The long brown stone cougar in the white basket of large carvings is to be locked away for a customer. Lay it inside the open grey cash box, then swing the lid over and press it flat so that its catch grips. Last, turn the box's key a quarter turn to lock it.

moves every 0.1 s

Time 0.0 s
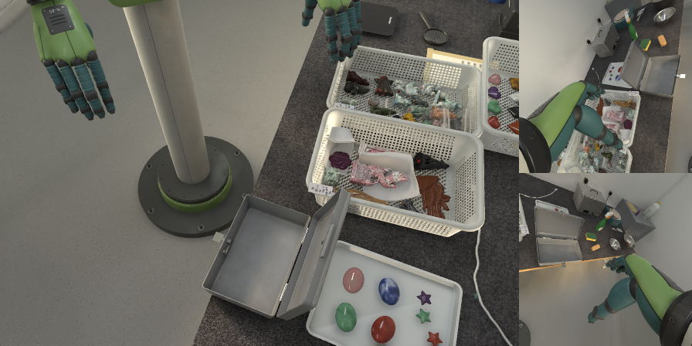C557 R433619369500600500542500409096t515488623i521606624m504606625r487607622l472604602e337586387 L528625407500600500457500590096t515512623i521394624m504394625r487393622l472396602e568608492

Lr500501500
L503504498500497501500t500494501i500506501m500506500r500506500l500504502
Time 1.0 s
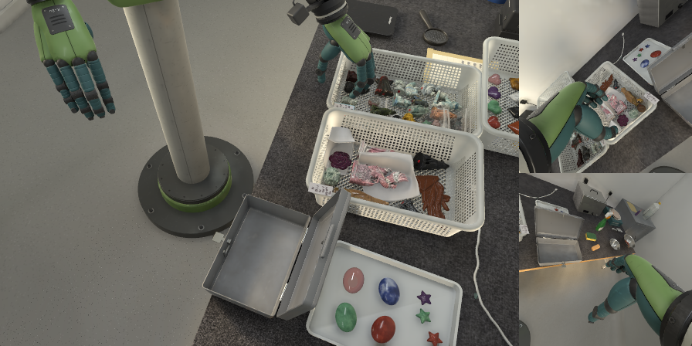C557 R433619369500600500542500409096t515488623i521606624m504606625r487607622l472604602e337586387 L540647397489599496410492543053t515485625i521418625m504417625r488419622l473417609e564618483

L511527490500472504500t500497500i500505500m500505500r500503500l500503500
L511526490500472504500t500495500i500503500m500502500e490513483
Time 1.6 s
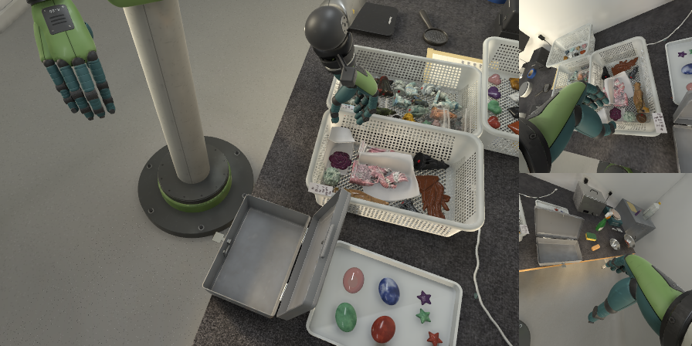C557 R433619369500600500542500409096t515488623i521606624m504606625r487607622l472604602e337586387 L547664390484598487404482480044t515481624i521423625m504422625r488421622l473419609e558623471

L512525489500471505500e493499483
L513527488500471505500e489507482
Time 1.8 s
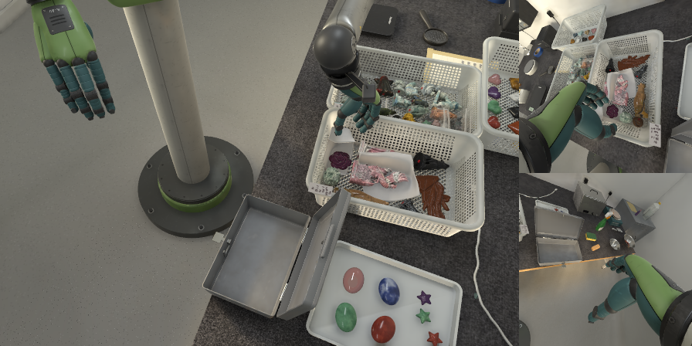C557 R433619369500600500542500409096t515488623i521606624m504606625r487607622l472604602e337586387 L550670387484597483412478458047t515484624i521422625m504422625r488421622l473419609e557623468

L513528488500472505500e486512482
L513531488500472505500e484513482
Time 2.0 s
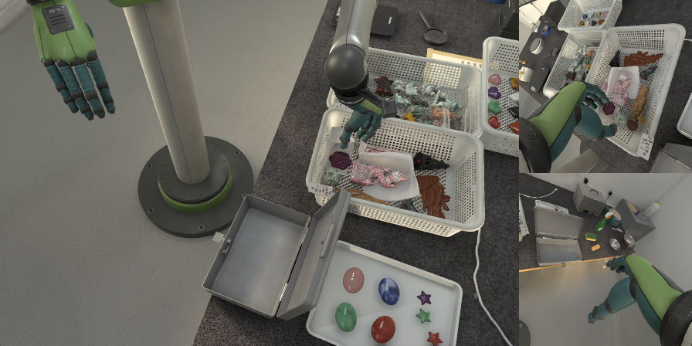C557 R433619369500600500542500409096t515488623i521606624m504606625r487607622l472604602e337586387 L553677384484597480424475441047t515484624i521422625m504422625r488421622l473419609e554626463

L514533487500472504500
L514534486500475504500
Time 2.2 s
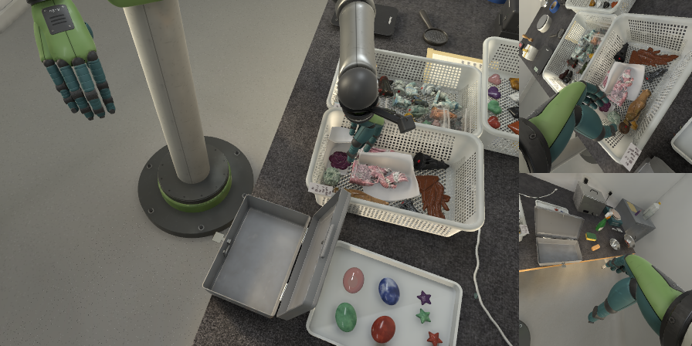C557 R433619369500600500542500409096t515488623i521606624m504606625r487607622l472604602e337586387 L556684381485596477439473426047t515484624i521422625m504422625r488421622l473419609e550628459

L514536486500480503500
L512535488500488501500
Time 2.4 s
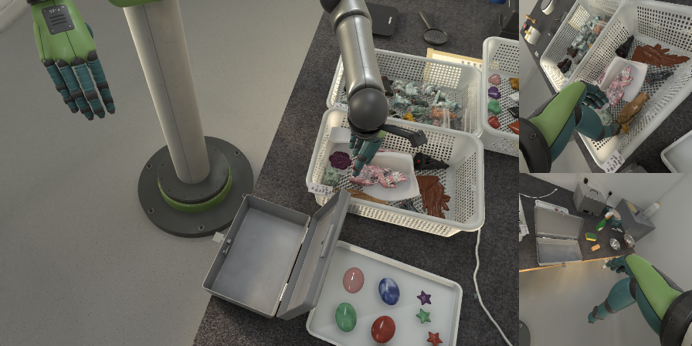C557 R433619369500600500542500409096t515488623i521606624m504606625r487607622l472604602e337586387 L559692378486596475450472418047t515484624i521422625m504422625r488421622l473419609e545630454

L508532491499495500500
L504526494
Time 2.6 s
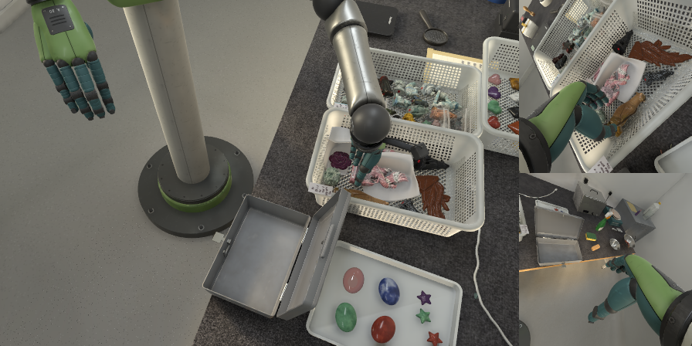C557 R433619369500600500542500409096t515488623i521606624m504606625r487607622l472604602e337586387 L560699376486596474452471417047t515484624i521422625m504422625r488421622l473419609e541632450

L502520496
L501512497
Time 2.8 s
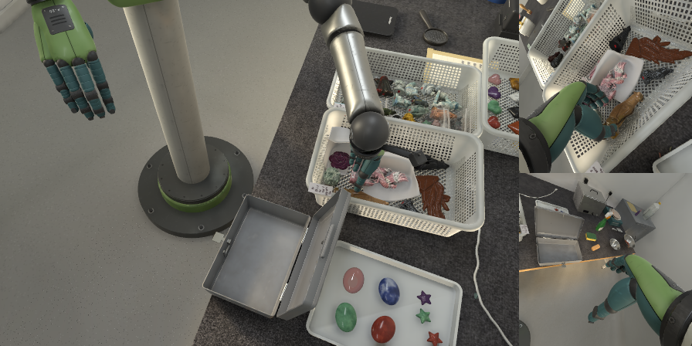C557 R433619369500600500542500409096t515488623i521606624m504606625r487607622l472604602e337586387 L560703375487596474451471418047t515484624i521422625m504422625r488421622l473419609e539633449

L500505499
hold
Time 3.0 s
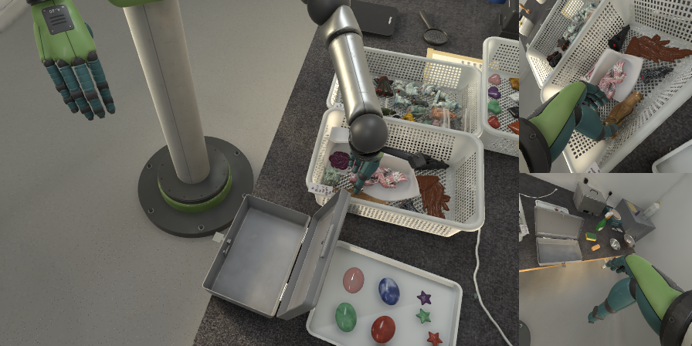C557 R433619369500600500542500409096t515488623i521606624m504606625r487607622l472604602e337586387 L560703375487596474451471418047t515484624i521422625m504422625r488421622l473419609e538633448

hold
L500501500
L499507499
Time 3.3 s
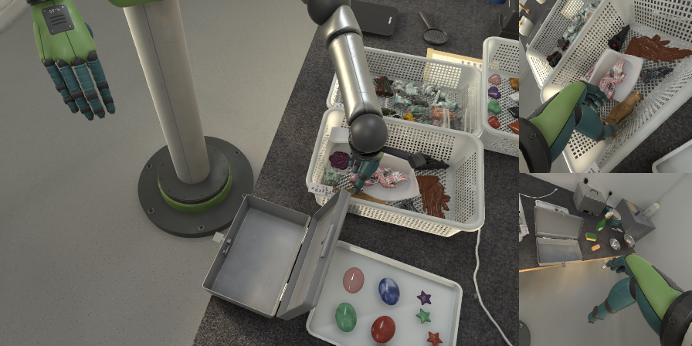C557 R433619369500600500542500409096t515488623i521606624m504606625r487607622l472604602e337586387 L560704375487596474451471418047t515484624i521422625m504422625r488421622l473419609e538633448

L498513498
L497517498
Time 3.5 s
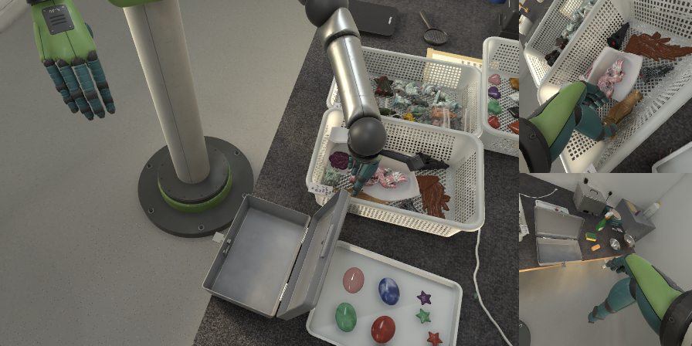C557 R433619369500600500542500409096t515488623i521606624m504606625r487607622l472604602e337586387 L560706375487596474451471418047t515484624i521422625m504422625r488421622l473419609e537634447

L498519498
L499518498
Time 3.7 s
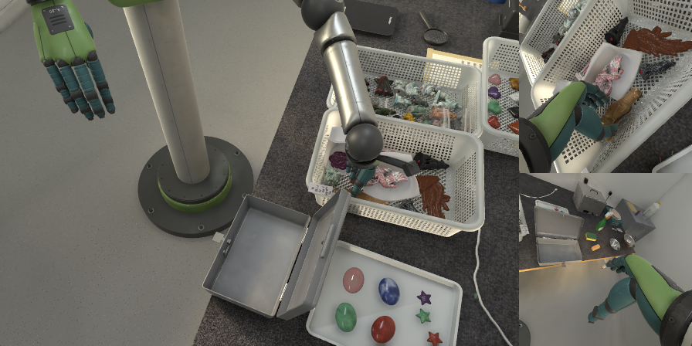C557 R433619369500600500542500409096t515488623i521606624m504606625r487607622l472604602e337586387 L559711374487596474451471418047t515484624i521422625m504422625r488421622l473419609e534635446

L498516498
L499513498
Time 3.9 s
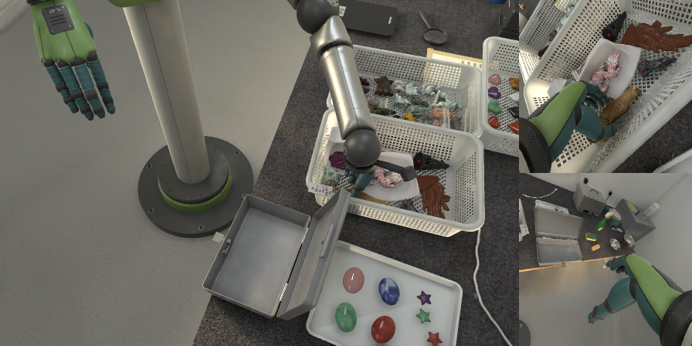C557 R433619369500600500542500409096t515488623i521606624m504606625r487607622l472604602e337586387 L559714374487596474451471418047t515484624i521422625m504422625r488421622l473419609e532636444

L500511499t500497500i500503500m500503500r500503500l500503500
L499509499t500495500i500500501m500505500r500505500l500505500
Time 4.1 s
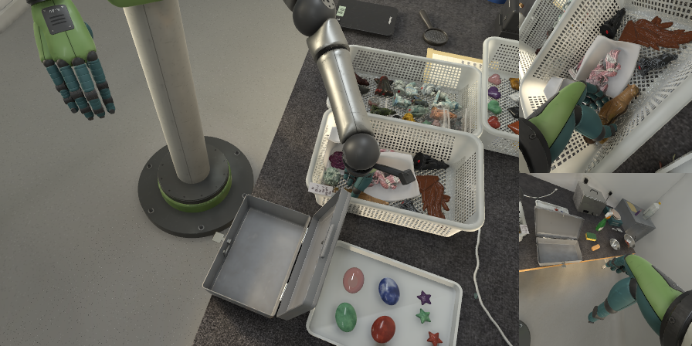C557 R433619369500600500542500409096t515488623i521606624m504606625r487607622l472604602e337586387 L559716374487596474451471418046t515484624i521422625m504424625r488422622l473420609e530636442

L499507499i500499500m500504500r500505500l500505500
L499506499t500496500i500499500m500498501r500505500l500505500
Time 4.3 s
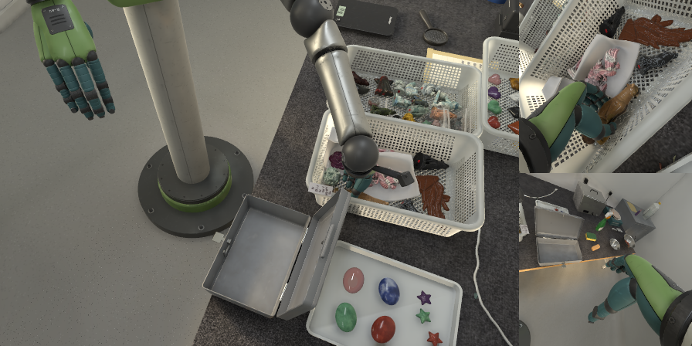C557 R433619369500600500542500409096t515488623i521606624m504606625r487607622l472604602e337586387 L559717373487596474451471418041t515481624i521422626m504427625r488426622l473423609e528636441

Lt500495499i500504499m499500500r500503500l500504500
Lt501482496i500512498m500504499r500503500
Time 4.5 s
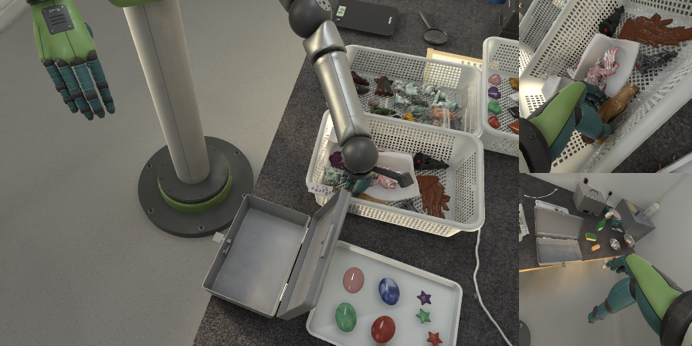C557 R433619369500600500542500409096t515488623i521606624m504606625r487607622l472604602e337586387 L559718373487596475451471418041t516480624i521421625m504427625r488428622l473426609e528636441

Lt502471492i500518497m500509498
Lt503467489i499518496m500510497
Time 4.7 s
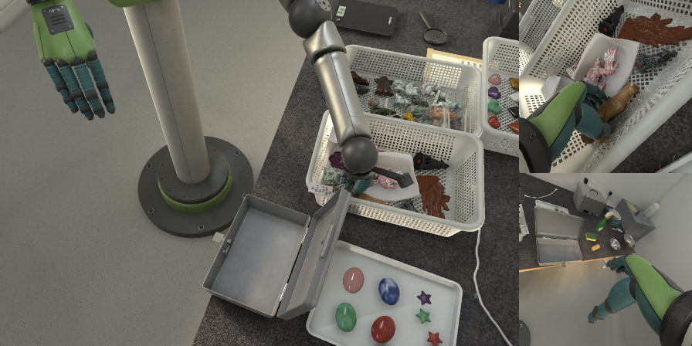C557 R433619369500600500542500409096t515488623i521606624m504606625r487607622l472604602e337586387 L559718373487596474451471418037t516478624i521424625m504428625r488430622l473427609e528636441

Lt502467489i499518496m500511497r500501500l500502500
Lt502467489i499519496r500502500
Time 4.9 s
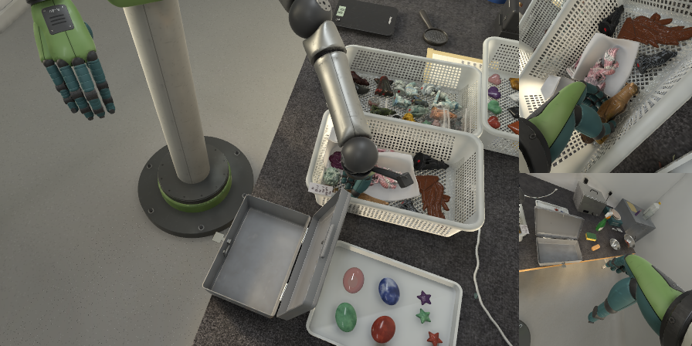C557 R433619369500600500542500409096t515488623i521606624m504606625r487607622l472604602e337586387 L559718373487596474451471418036t516478624i521425625m504428625r488430622l473428609e528636441

Ll500502500
Lm501511497
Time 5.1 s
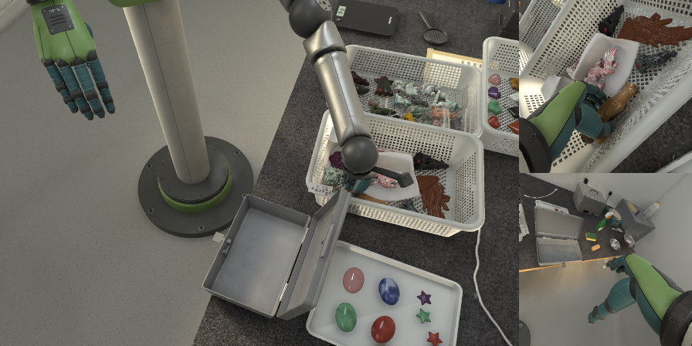C557 R433619369500600500542500409096t515488623i521606624m504606625r487607622l472604602e337586387 L559718373487596474451471418036t516478624i521425625m504428625r488432622l473430609e528636441

hold
L500501501
L501495502
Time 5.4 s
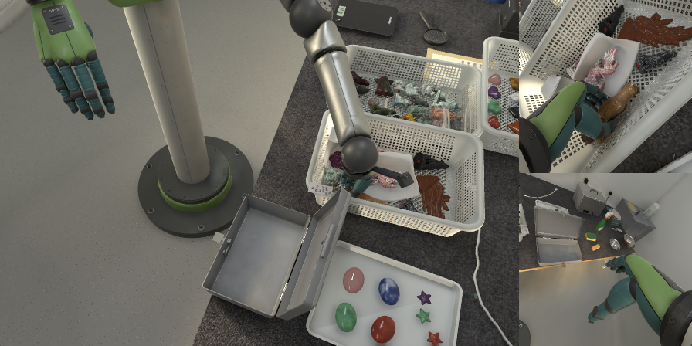C557 R433619369500600500542500409096t515488623i521606624m504606625r487607622l472604602e337586387 L559718373487596474451471418036t516478624i521425625m504428625r488432622l473430609e528636441

L501487503
L501476504e521496514
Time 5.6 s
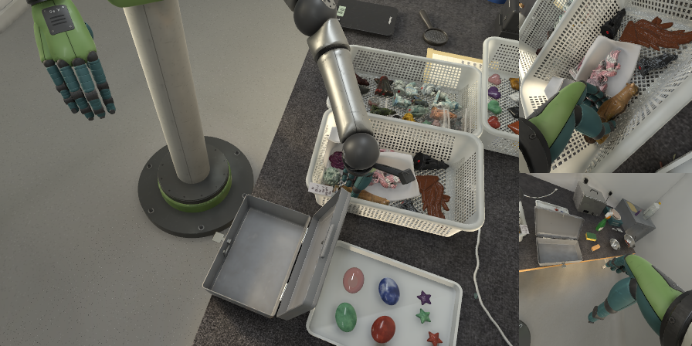C557 R433619369500600500542500409096t515488623i521606624m504606625r487607622l472604602e337586387 L559714374487596474451471418036t515477624i521424625m504428625r488432622l473430609e530636443

L499468505e524493517
L496460508
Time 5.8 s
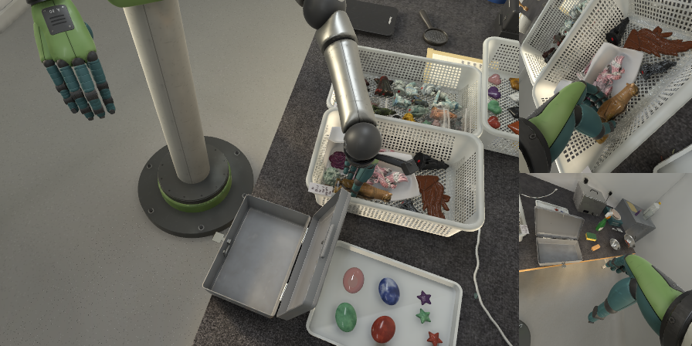C557 R433619369500600500542500409096t515488623i521606624m504606625r487607622l472604602e337586387 L558707375487596474451471418036t515477624i521424625m504428625r488432622l473430609e536635447

L493454511
L487454513500503500500
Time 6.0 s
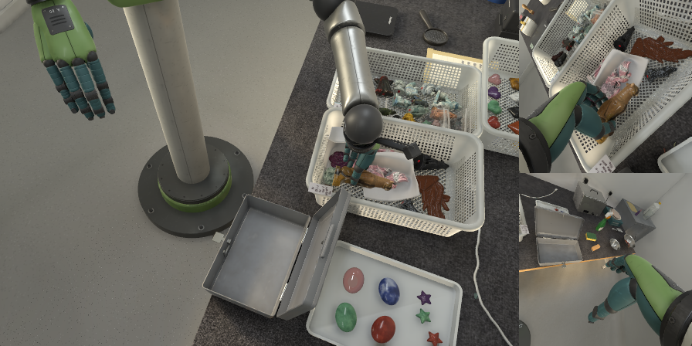C557 R433619369500600500542500409096t515488623i521606624m504606625r487607622l472604602e337586387 L557697378487596474451471418036t515477624i521424625m504428625r488432622l473430609e541633452

L481457513501506500500
L474463512501511501500
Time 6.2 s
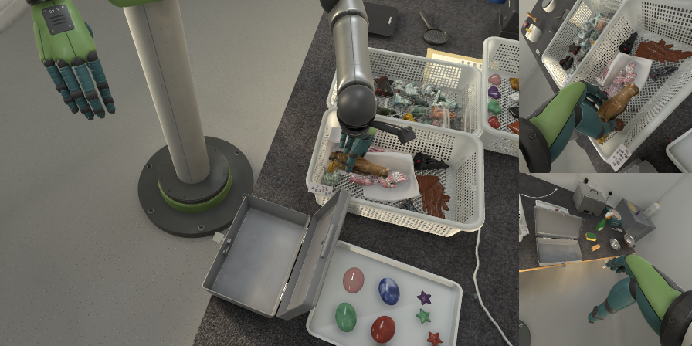C557 R433619369500600500542500409096t515488623i521606624m504606625r487607622l472604602e337586387 L552688381486596475446472421036t515477624i521424625m504428625r488432622l473430609e545632456

L471471509500516501500e511494511
L469481505500518500500e507495506
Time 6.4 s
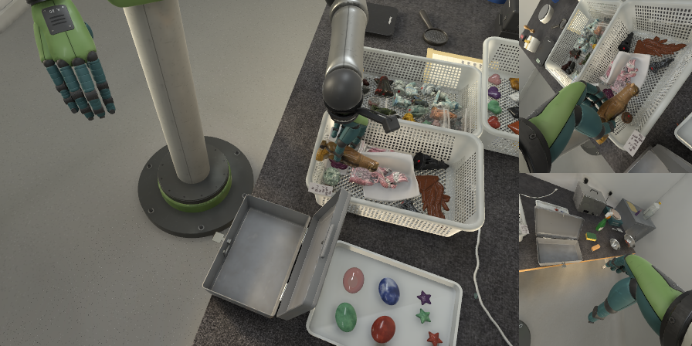C557 R433619369500600500542500409096t515488623i521606624m504606625r487607622l472604602e337586387 L545682383482596477436471429036t515477624i521424625m504428625r488432622l473430609e548631459

L468488501500518500500
L468493497500518500500
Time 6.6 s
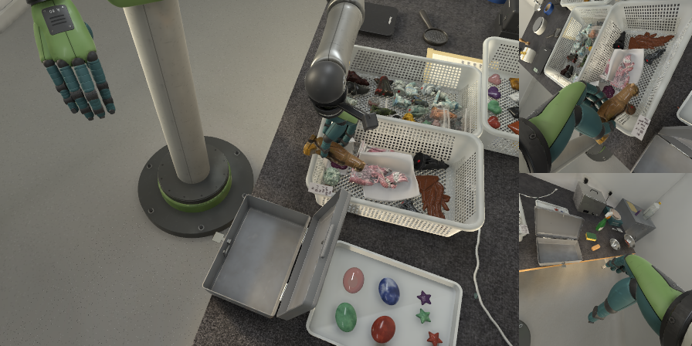C557 R433619369500600500542500409096t515488623i521606624m504606625r487607622l472604602e337586387 L538680383480596480427471438036t515477624i521424625m504428625r488432622l473430609e548631459

L470497494500518500500
L472499491500518501500
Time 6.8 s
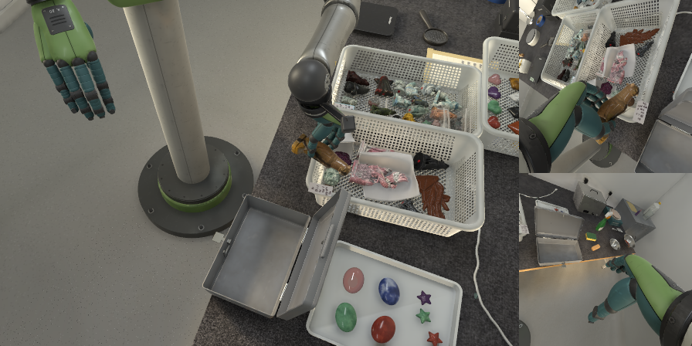C557 R433619369500600500542500409096t515488623i521606624m504606625r487607622l472604602e337586387 L531680381477596483419471449036t515477624i521424625m504428625r488432622l473430609e547631458

L473501488500518501500
L474503486500519500500
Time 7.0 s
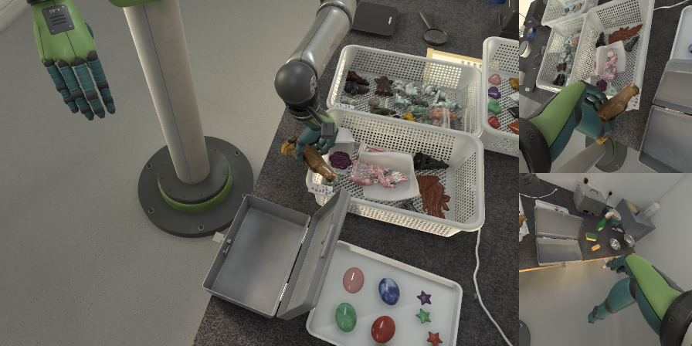C557 R433619369500600500542500409096t515488623i521606624m504606625r487607622l472604602e337586387 L525681379474596486413471460036t515477624i521424625m504428625r488432622l473430609e545631455

L477504484500518500500
L478505482500518500500e490496485
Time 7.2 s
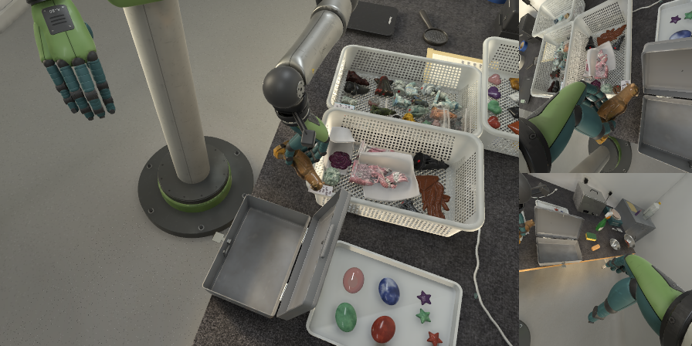C557 R433619369500600500542500409096t515488623i521606624m504606625r487607622l472604602e337586387 L520682375473596491408471473036t515477624i521424625m504428625r488432622l473430609e543632452

L480505481500518500500e490495485
L482506480499518500500e489497486
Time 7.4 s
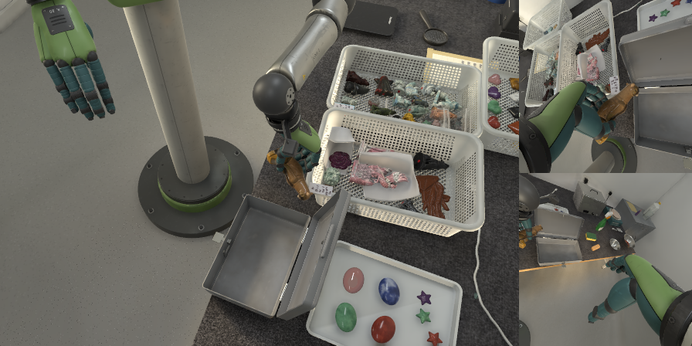C557 R433619369500600500542500409096t515488623i521606624m504606625r487607622l472604602e337586387 L515683371472596495405471486036t515477624i521424625m504428625r488432622l473430609e541630449

L482507478499518500500
L483507476500517500500
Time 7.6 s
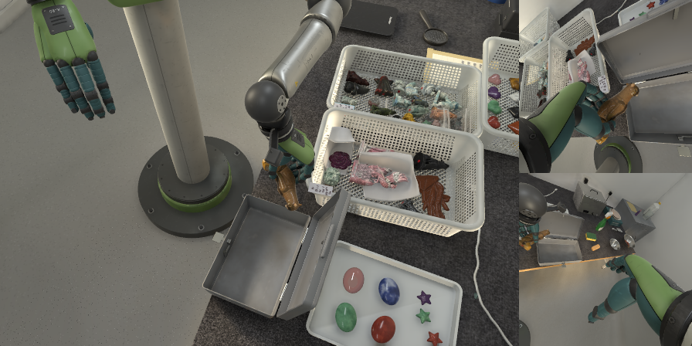C557 R433619369500600500542500409096t515488623i521606624m504606625r487607622l472604602e337586387 L511685366471596498404471500036t515477624i521424625m504428625r488432622l473430609e538630446

L484507474500518500500
L485509473499518500500
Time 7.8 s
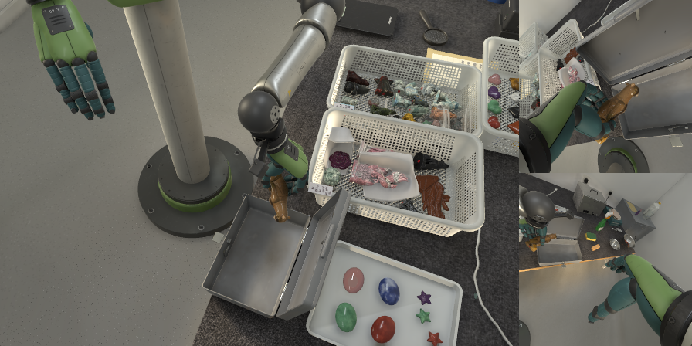C557 R433619369500600500542500409096t515488623i521606624m504606625r487607622l472604602e337586387 L508687360471596503405471513036t515477624i521424625m504428625r488432622l473430609e534630442

L486511472499517500500
L487513470499516500500
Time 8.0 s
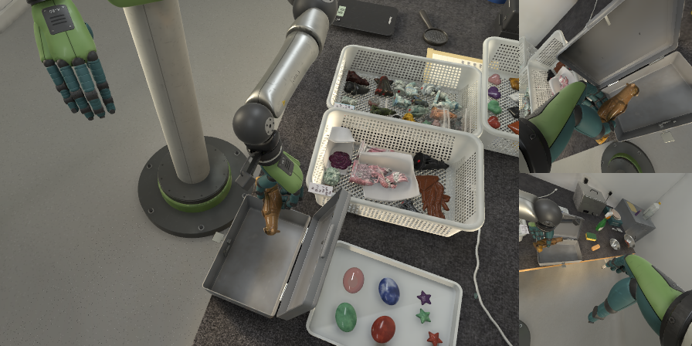C557 R433619369500600500542500409096t515488623i521606624m504606625r487607622l472604602e337586387 L505690354471596506408471525036t515477624i521424625m504428625r488432622l473430609e529629438

L488514470499515500500
L491517474499512500500
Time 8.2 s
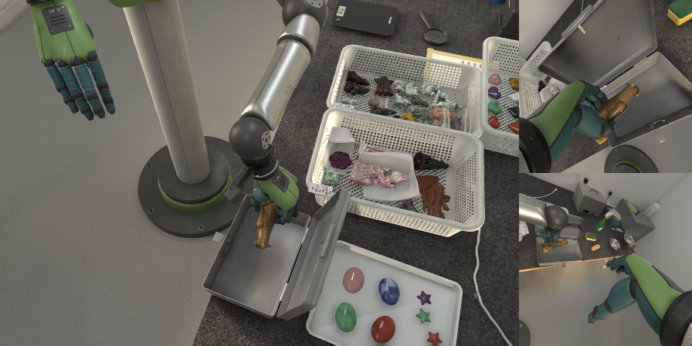C557 R433619369500600500542500409096t515488623i521606624m504606625r487607622l472604602e337586387 L502694348472596509411471535036t515477624i521424625m504428625r488432622l473430609e523629434

L494519478499509500500
L497519486
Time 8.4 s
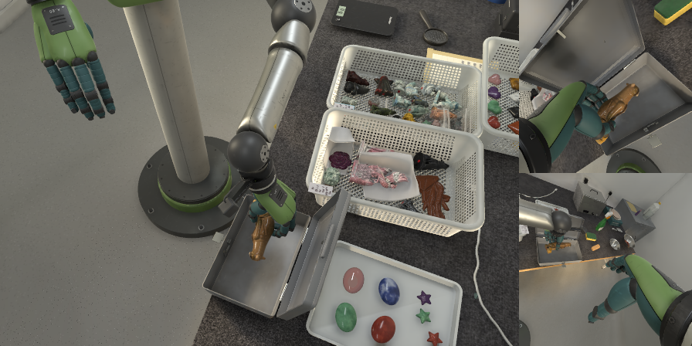C557 R433619369500600500542500409096t515488623i521606624m504606625r487607622l472604602e337586387 L501698344473596511413471541036t515477624i521424625m504428625r488432622l473430609e517629431

L499516493500501499500
L500509497
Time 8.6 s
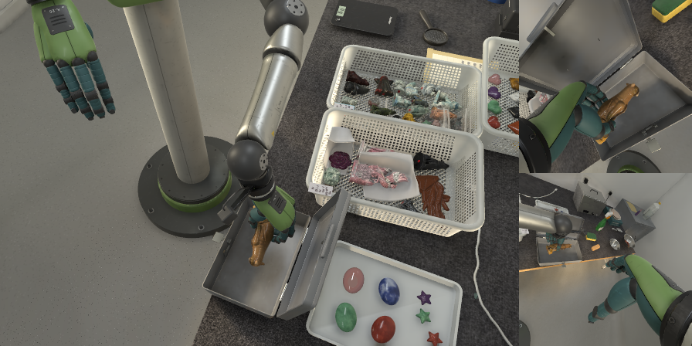C557 R433619369500600500542500409096t515488623i521606624m504606625r487607622l472604602e337586387 L501702343473596511413471541036t515477624i521424625m504428625r488432622l473430609e514630430

hold
hold
hold
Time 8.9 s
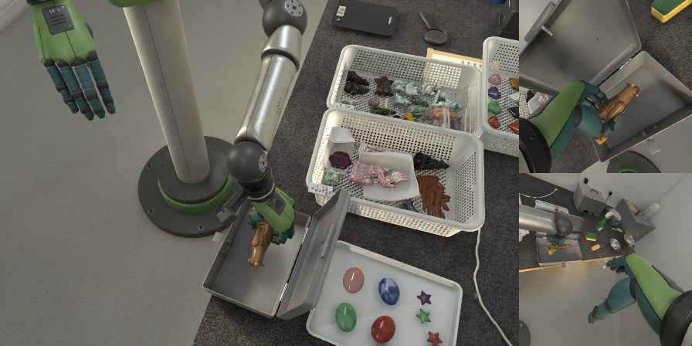C557 R433619369500600500542500409096t515488623i521606624m504606625r487607622l472604602e337586387 L501702342474596511413471541036t515477624i521424625m504428625r488432622l473430609e513630429

L500508502
L500517503
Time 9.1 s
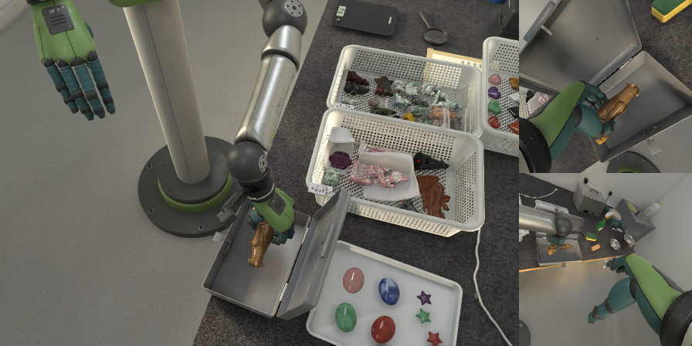C557 R433619369500600500542500409096t515488623i521606624m504606625r487607622l472604602e337586387 L501703343473596511413471541036t515477624i521424625m504428625r488432622l473430609e513631430

L499521503
L499520502
